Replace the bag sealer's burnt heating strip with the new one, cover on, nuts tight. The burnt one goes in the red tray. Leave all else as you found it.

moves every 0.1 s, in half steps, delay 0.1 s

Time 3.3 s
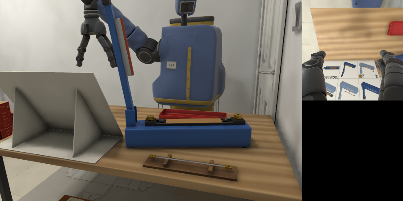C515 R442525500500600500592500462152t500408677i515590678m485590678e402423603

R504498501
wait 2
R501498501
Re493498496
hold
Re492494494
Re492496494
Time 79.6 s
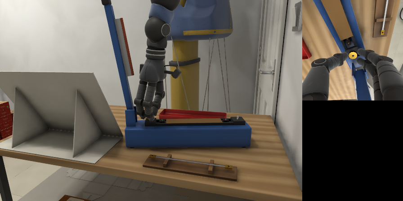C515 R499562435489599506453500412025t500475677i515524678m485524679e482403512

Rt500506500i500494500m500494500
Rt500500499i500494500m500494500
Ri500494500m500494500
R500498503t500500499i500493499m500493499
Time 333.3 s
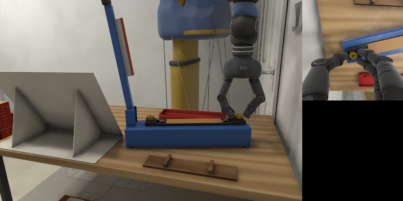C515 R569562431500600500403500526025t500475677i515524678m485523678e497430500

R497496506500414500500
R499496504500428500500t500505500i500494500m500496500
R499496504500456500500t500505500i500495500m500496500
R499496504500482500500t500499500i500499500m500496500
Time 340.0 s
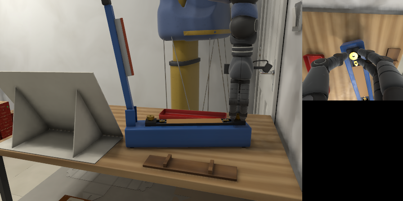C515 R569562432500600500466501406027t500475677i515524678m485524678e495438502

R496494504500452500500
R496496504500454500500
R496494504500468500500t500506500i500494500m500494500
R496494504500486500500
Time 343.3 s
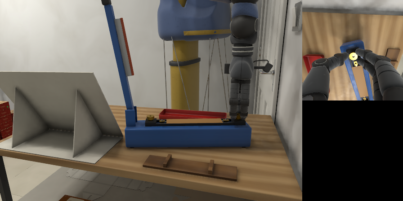C515 R569562432500600500465500406024t500475677i515520677m485525679e495437502

Ri500505501m500500499
Ri500500501
R497490506i500498500
R497482506
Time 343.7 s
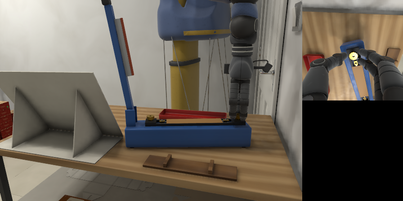C515 R569562432500600500465500406031t500473677i515527679m485526678e495437502

R497468506t500491500i500508499m500508500e504454493
R499458504t500485500i500515500m500515500e514422486
R506450509500496500500e520414489
R517442517499492499500e516424493
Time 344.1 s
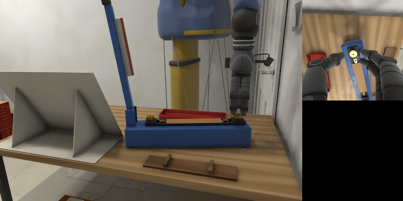C515 R570556432500600500466500406050t500463677i515535678m485535678e497426499

R515436527499492499500i500503500m500503500e514420497
R505430534500494500500
R498426538
R494442534501500499500
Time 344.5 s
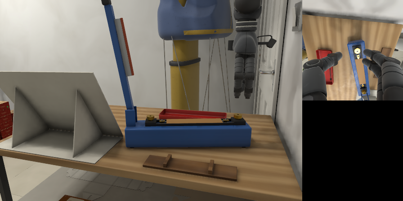C515 R572544436499600499470499405060t500458677i515540678m485540678e501403499

R494462525
R496476518501502499500
R496478516e487502507
R496476516500504500500e480516508
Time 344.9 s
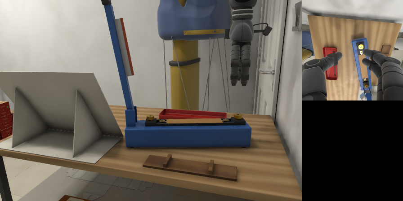C515 R571535442500600500469500405060t500458677i515540678m485540678e500391502

R496476518e473528510
R496476518500502500500e470536510
R494482514500502500500e472542508
R494490514501504501500e475548505
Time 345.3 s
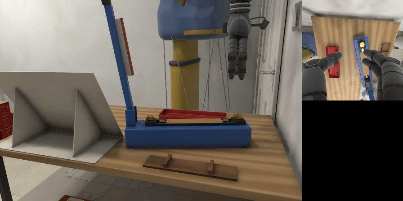C515 R570530445501600499467499406060t500458677i515540678m485540678e494393505

R497492511e480548503
R501492510e484546501
R503494511500502500500e487542501
R503494509
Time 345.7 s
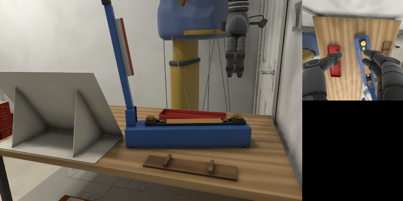C515 R570530446500600500466500406060t500458677i515540678m485540678e489401507

hold
hold
hold
hold
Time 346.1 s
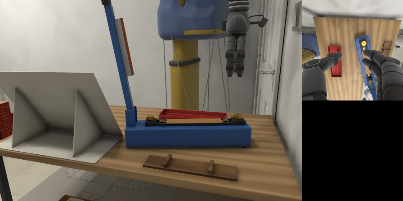C515 R570529447500600500465500406060t500458677i515540678m485540678e488403507

hold
hold
R500496503
hold
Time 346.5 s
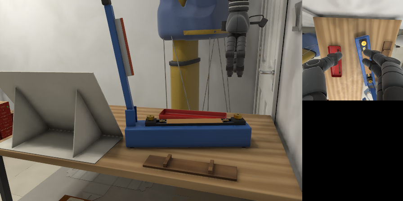C515 R570529447500600500465500406060t500458677i515540678m485540678e488403507

hold
hold
hold
hold
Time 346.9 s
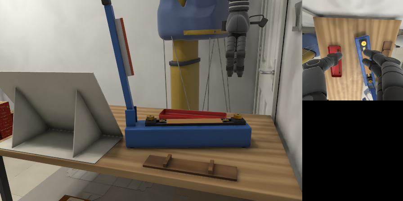C515 R570529447500600500465500406060t500458677i515540678m485540678e488403507

done
